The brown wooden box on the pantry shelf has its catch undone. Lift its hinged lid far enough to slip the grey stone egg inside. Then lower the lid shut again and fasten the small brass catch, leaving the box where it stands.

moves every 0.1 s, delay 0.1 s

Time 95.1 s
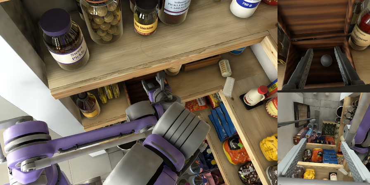C568 R516651270500600500470500595080e462642210 L512712352478565572595500530050e435635272

L490458512525500508500
L490457510525500508500
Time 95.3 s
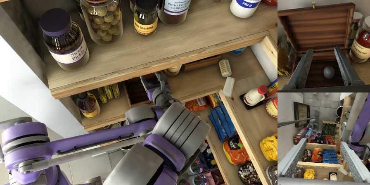C568 R516651270500600500470500595080e462642210 L509701356474546585595500530050e434635271

L491460509523500507500
L492466510520500506500
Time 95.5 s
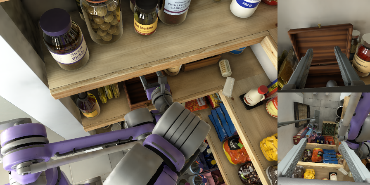C568 R516651270500600500470500595080e462642210 L507691358472529592596500530050e434634271

L491477517513500504500
L490489524507499502500
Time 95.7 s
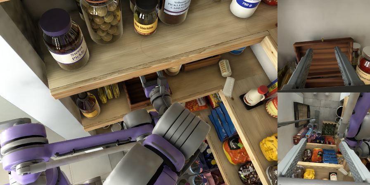C568 R516651270500600500470500595080e462642210 L505685360471515594596500529050e434634271

L490497527504499501500
L492501526
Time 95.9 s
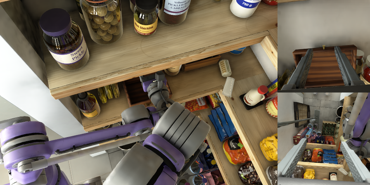C568 R516651270500600500470500595080e462642210 L503683366470511595595500530050e434634272

L494501519
L497501511
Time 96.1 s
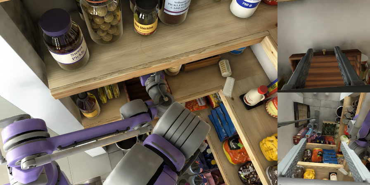C568 R516651270500600500470500595080e462642210 L501683372470510595595499530050e434635273

L498501505
hold
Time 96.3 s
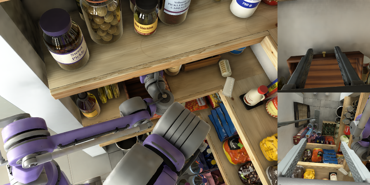C568 R516651270500600500470500595080e462642210 L500683373470510595595499530050e434635274

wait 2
L501500500500501500460
L501500500500501500460
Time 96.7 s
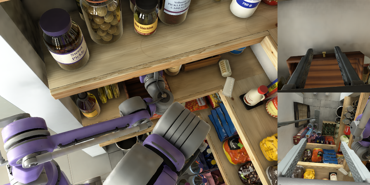C568 R516651270500600500470500595080e462642210 L500683374470510595595499530050e434635274

L500500500500500500460
L500500500500499500460
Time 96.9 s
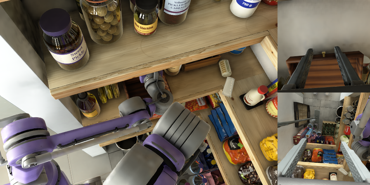C568 R516651270500600500470500595080e462642210 L501683374471510595596499530045e434635274

L500500500500500500470
hold
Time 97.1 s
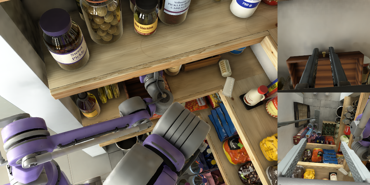C568 R516651270500600500470500595080e462642210 L500683374470510595595499530016e434635274

hold
hold
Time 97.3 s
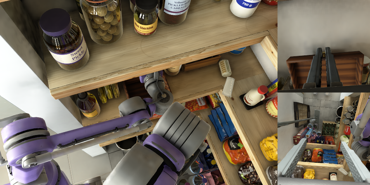C568 R516651270500600500470500595080e462642210 L501683374470510595595499530008e434635274

L500499498
L501499495
L503498489
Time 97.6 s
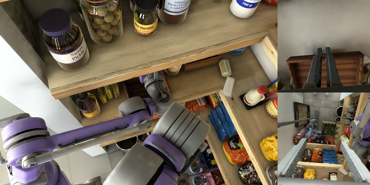C568 R516651270500600500470500595080e462642210 L501683373471510595596499530008e434635274

L505497482
L508498475
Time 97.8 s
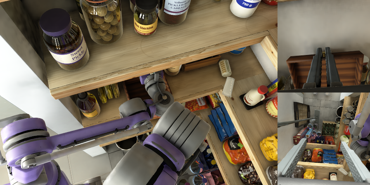C568 R516651270500600500470500595080e462642210 L501683371471510595596500530008e434635273

L510500469
L511505465
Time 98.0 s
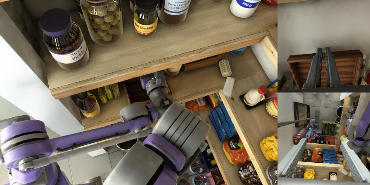C568 R516651270500600500470500595080e462642210 L503682366470510595595500530008e434634272

L512509462
L513515462499500500500
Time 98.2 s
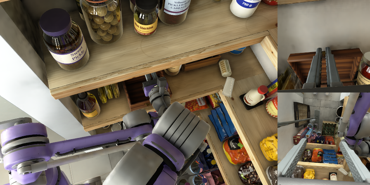C568 R516651270500600500470500595080e462642210 L505683358470510595595500530008e434635271

L513520464
L511525467
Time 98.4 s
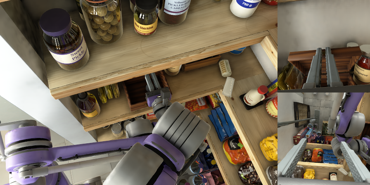C568 R516651270500600500470500595080e462642210 L508686350470510595595500530008e437635269

L510529472
L508530477
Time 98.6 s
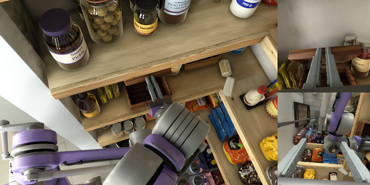C568 R516651270500600500470500595080e462642210 L510691342470510595595500530008e440637268

L507531482
L505530486
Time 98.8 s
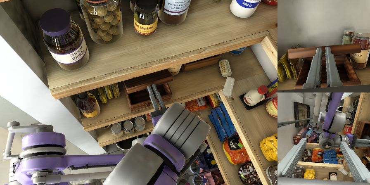C568 R516651270500600500470500595080e462642210 L512698337470510595595500530008e444639267

L504528490
L503524494
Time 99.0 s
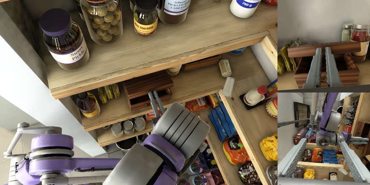C568 R516651270500600500470500595080e462642210 L513705333470510595595500530008e449642267

L502520496
L501515498
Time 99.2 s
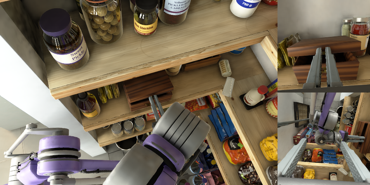C568 R516651270500600500470500595080e462642210 L514710332470510595595500530008e452644267

L501511499
L501508500
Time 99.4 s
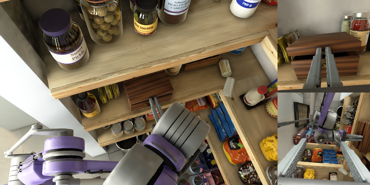C568 R516651270500600500470500595080e462642210 L514713331470510595595500530008e454646267

L501505500
L500503500
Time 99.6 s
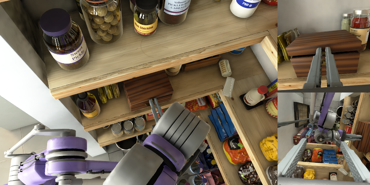C568 R516651270500600500470500595080e462642210 L514715331470510595595500530008e455646267

L500502500
L500502500
